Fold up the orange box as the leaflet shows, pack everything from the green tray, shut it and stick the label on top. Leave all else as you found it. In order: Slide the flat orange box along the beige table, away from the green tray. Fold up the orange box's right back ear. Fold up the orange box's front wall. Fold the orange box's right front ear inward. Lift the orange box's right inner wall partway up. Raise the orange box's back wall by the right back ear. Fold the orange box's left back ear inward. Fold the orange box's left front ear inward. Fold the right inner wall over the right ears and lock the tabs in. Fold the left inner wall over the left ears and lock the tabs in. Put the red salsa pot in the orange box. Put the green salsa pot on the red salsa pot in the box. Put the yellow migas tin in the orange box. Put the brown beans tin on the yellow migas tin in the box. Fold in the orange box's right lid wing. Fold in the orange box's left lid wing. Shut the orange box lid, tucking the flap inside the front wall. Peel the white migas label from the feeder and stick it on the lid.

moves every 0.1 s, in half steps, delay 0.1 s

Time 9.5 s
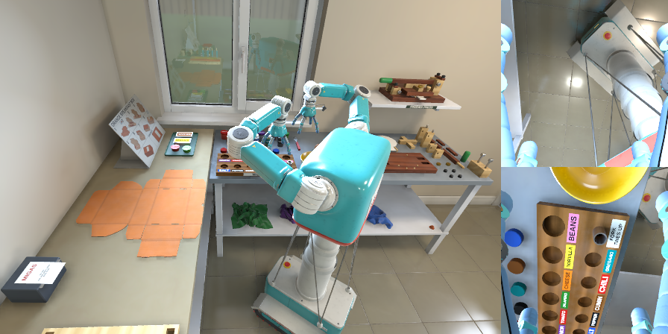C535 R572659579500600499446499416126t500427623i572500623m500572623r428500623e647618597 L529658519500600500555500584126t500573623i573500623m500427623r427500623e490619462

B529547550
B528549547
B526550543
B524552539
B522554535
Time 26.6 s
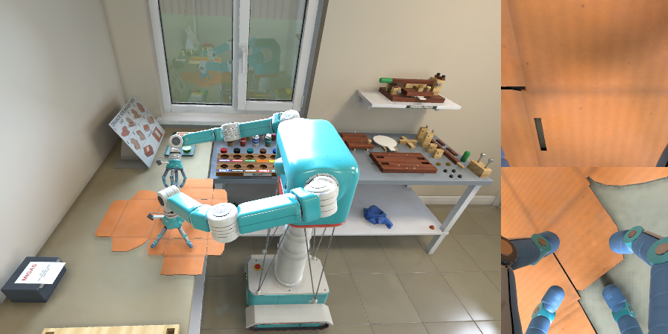C535 R410708503502577436497564577052t500466623i534500623m500531622r466500623e477661561 L427719437501600500427500569126t500605599i605500599m500395599r395500599e480648391

Rm500505501
R499504496m500506502
R499502488m500507502 Li502500498
R499502483m500508502 Lm500498497
R499504483m500508502
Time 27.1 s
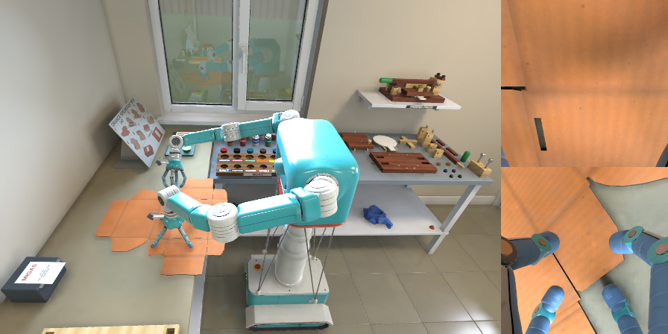C535 R410708502502577436496564577052t500466623i534500623m500531622r466500623e477661560 L427719437501600500427500569126t500605599i605500600m500395599r395500599e480648391

R499504483m500509502 Li502500497
R501504482
R499504483m500509502
R500506484499500498500
Lt500501498
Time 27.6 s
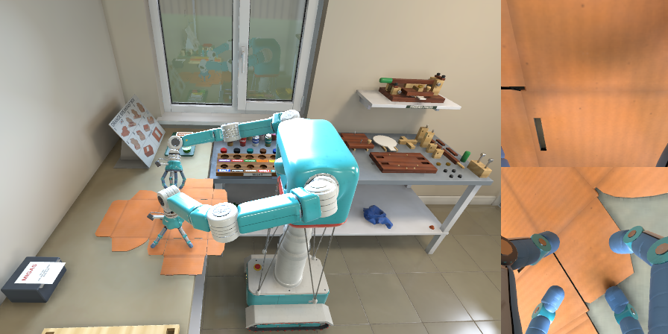C535 R410707499502577437497563577057t500466623i534500623m500536622r466500623e476660558 L427719437501600501427500569126t500605599i605500599m500395599r395500599e480649391

hold
hold
R501502489m500504503
R500496487m500503503
R500490487
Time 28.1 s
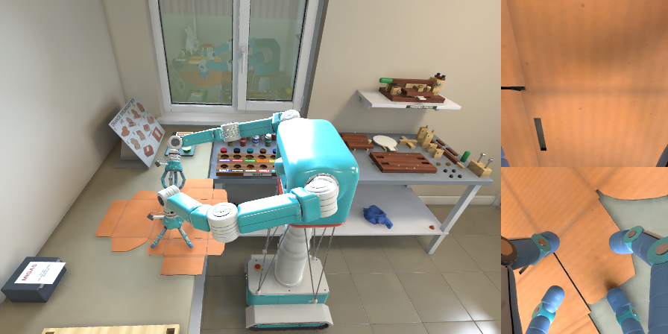C535 R410707499502578437497563578059t500466623i534500623m500539623r466500623e476660558 L427719437501600500427500569126t500605599i605500599m500395599r395500599e480648391

R500486487m500499501 Lt500501499
R502480486m500496500
R502474486m500492499
R499470483m500488499 Lt500501499
R501468479m500486498
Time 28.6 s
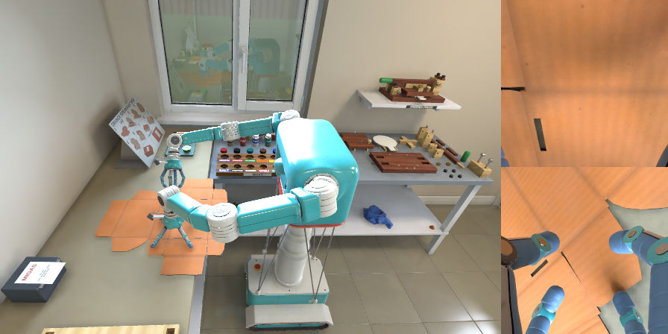C535 R410702497502577437497563577067t500466623i534500623m500546625r466500623e476657559 L427719437501600501427500569126t500605599i605500599m500395599r395500599e480648391

R500468474m500483498
R501472476m500480497 Lt500501498
R501482494m500478496 Li501500499
R501494520m500477496
R499514537m500484496
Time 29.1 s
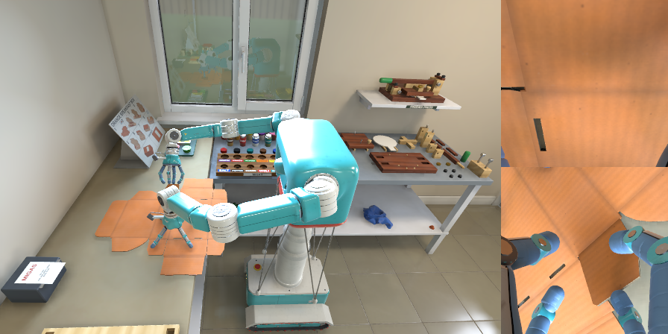C535 R410696496502578437497563578058t500466623i534500623m500537623r466500623e475655559 L427719437501600501427500569126t500605599i605500599m500395599r395500599e480648391

R497528541m500502501
R498538530m500509502
R498540520
R497536510m500506501
R498528501
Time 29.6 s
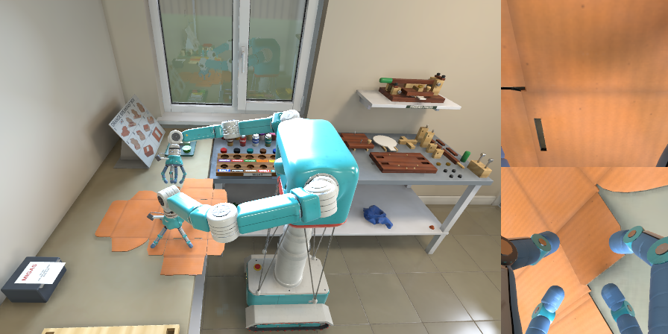C535 R410704504502577436497564577053t500466623i534500623m500532623r466500623e477659563 L427719437501600500427500569126t500605599i605500599m500395599r395500599e480648391

R499516488 Li502500498
R500504477
R499500470
R499500473 Li502500497
R498500484
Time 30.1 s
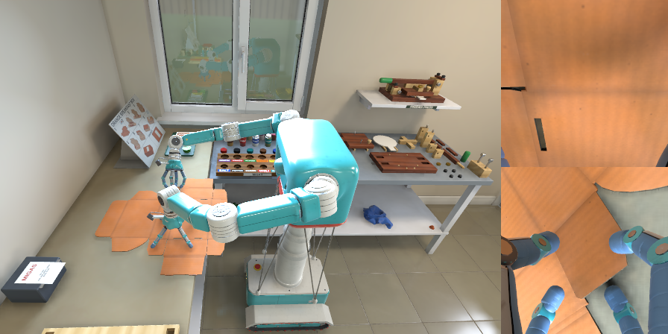C535 R411707499502577436497564577054t500466623i534500623m500533623r466500623e477660559 L427719437501600500427500569126t500605599i605500600m500395599r395500599e480648391

hold
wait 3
Lm500498498
R496502498 Lt500500499r499500498
hold
hold
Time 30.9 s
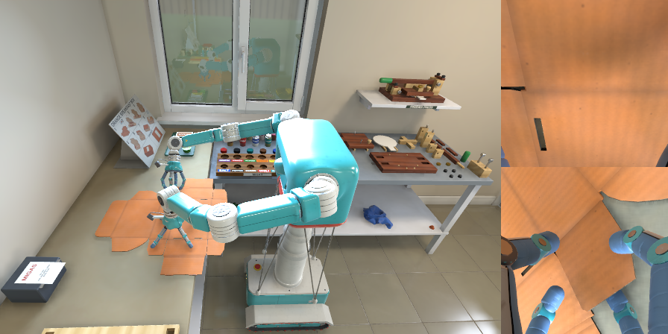C535 R410707498502577436497564577054t500466623i534500623m500534623r466500623e476660558 L427719437501600500427501569126t500605599i605500599m500395600r395500599e480648391

hold
R498500491
R498492481 Lm500498496
R498470471502500499500
R500448464504500499500
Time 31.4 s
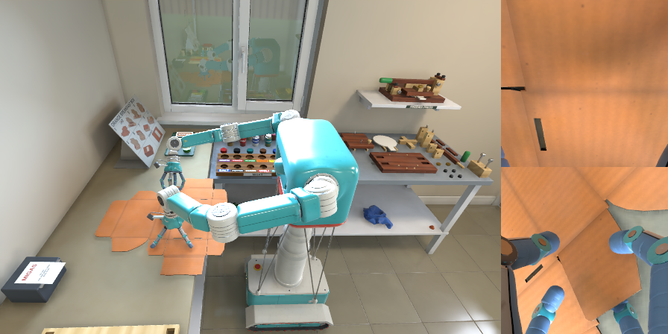C535 R410706495502577436497564577055t500466623i534500623m500534623r466500623e476660556 L427719437501600500427501569126t500605599i605500598m500395599r395500599e480648391

R501446453507500499500
R501456443508500501500m500499500 Li501500499
R501474433510500500500
R500490429510500500500m500498500
R500508429507500499500 L506524498498500491500t500500499
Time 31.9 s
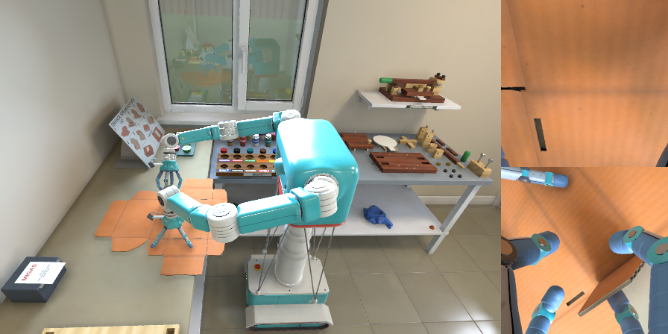C535 R411695479502582443497557582057t500466623i534500623m500536623r466500623e473650543 L427719437501600500427500569126t500605599i605500599m500395599r395500599e480648391

R502524435m500497500
R501538443
R504544456497500500500
R503530475
R498506497
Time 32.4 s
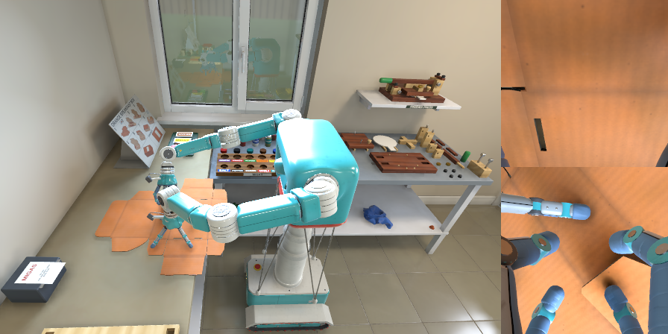C535 R412703466502582443497557582054t500466623i534500623m500533623r466500623e476650526 L427719437501600500427500569126t500605599i605500599m500395599r395500599e480648391

R491474517 Li502500498
R491456537503500500500
R494454553
R497460558497500500500m500501500 Li502500497r499500499
R497470564
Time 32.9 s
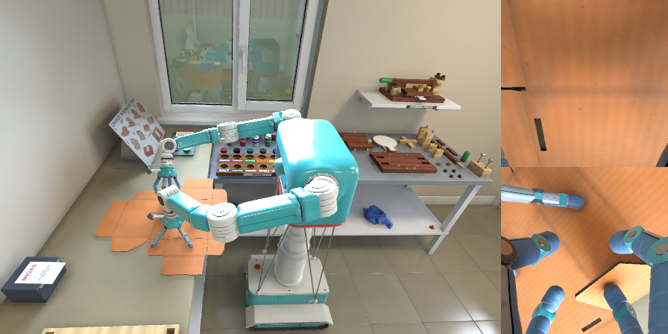C535 R411695475502583444497556583054t500466623i534500623m500533623r466500623e474649536 L427719437501600500427500569126t500605599i605500600m500395599r395500599e480648391

R497474567497500500500 Lt500501499i502500497
R495472565497500500500m500501500
R496470559
R497482535 Lr498500497
R497494510
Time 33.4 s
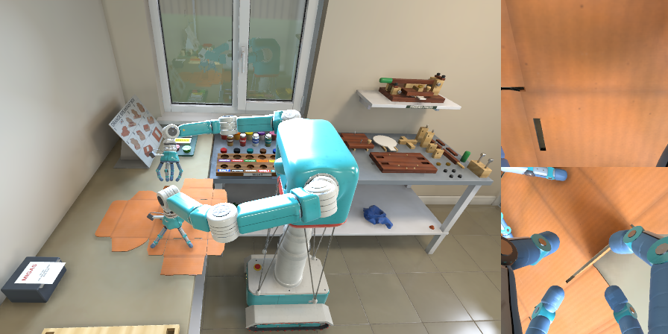C535 R410687492502581442497558581055t500466623i534500623m500534623r466500623e473648556 L427719437501600501427500569126t500605599i605500598m500395599r395500599e480648391

hold
hold
hold
hold
R532498498e510522538
R567498498503500500500e519532572
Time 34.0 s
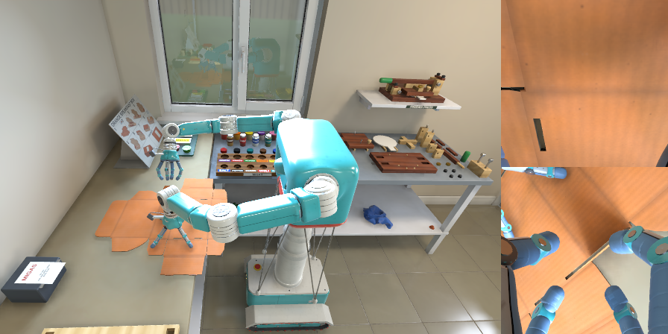C535 R413687491502581442497558581055t500466623i534500623m500534623r466500623e474650559 L427719437501600501427500569126t500605599i605500598m500395599r395500599e480648391

R587498500506500501500e525530580 Li501500499
R592496496504500499500e523520568
R592498494506502501500e523510561
R590500495507506502500 Li501500498
R585506491509516505500
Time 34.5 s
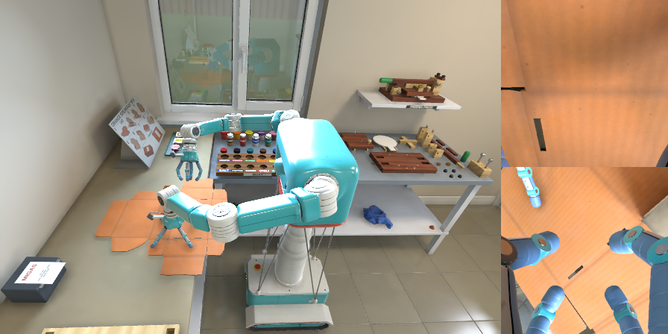C535 R436687491500584445498555584055t500466623i534500623m500534623r466500623e479654575 L427719437501600500427500569126t500605599i605500599m500395599r395500599e480648391

R581514487510528510500
R576520483514540514500
R574522480516548518500
R569522478516552520500e486516463 Lm500498498
R567524478516554520500
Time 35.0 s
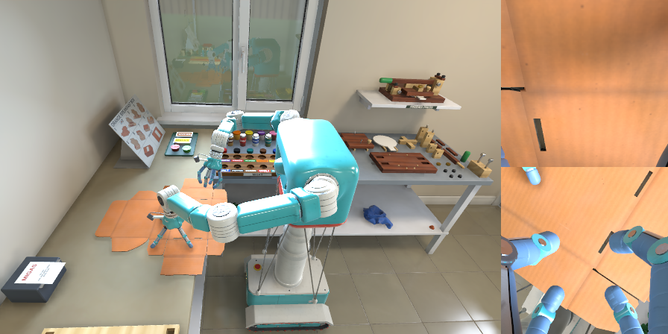C535 R457692488472588461520545587055t500466623i534500623m500534623r466500623e482654581 L427719437501600501427500569126t500605599i605500598m500395599r395500599e480648391

R564526478515554519500
R565524476513552520500e474510393
R558530477512546521500e474490390 Lt500500499
R545540480511536520500e483484398 Lm500497496
R529550482507524515500e491486418
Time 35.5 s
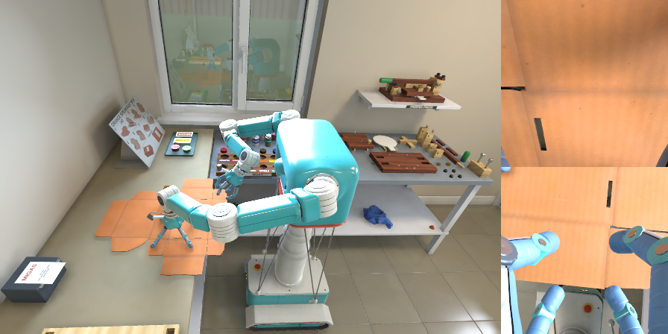C535 R475701482443582493551542575055t500466623i534500623m500534623r466500623e475657552 L427719437501600500427501569126t500605599i605500598m500395599r395500599e480648392

R519558482503512513500e496488437
R502554486500504510500e500488454 Li500500499
R487544487499502508500e498484468
R475530491499500506500e495476481 Lm500497496
R465514494e494466492
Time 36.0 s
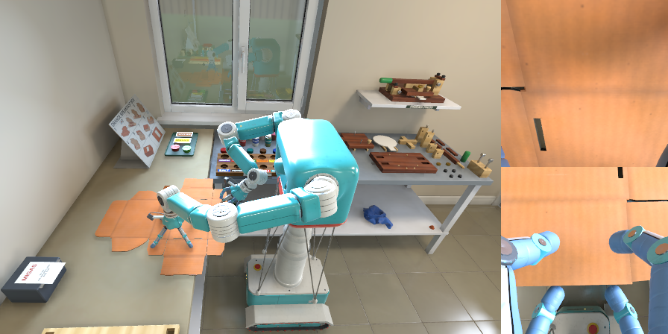C535 R475714479434575498551546573055t500466623i534500623m500534623r466500623e474652540 L427719437501600500427501569126t500605599i605500598m500395599r395500599e480649391

R468486498e492460503
R482458499e493460508
R484444500500500497500e494460512
R476442499e494460518
R465448497499500498500e496464518
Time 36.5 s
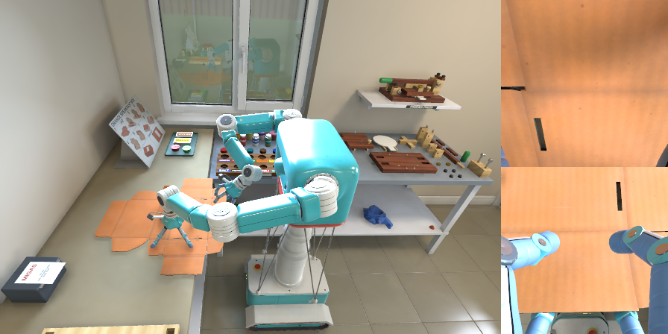C535 R469705479435576498551545573057t500466623i534500623m500536624r464500623e472642542 L427718437502600500427501568126t500605599i605500599m500395599r395500599e480648392

R455452495499500498500 Lt500499500
R446460497m500497499r503500499 L508526497m500497495
R439472497m500496499r504500499
R436486497499502498500m500496499r505500499
R433496497499502496500m500496499 Lt500500499i499500500
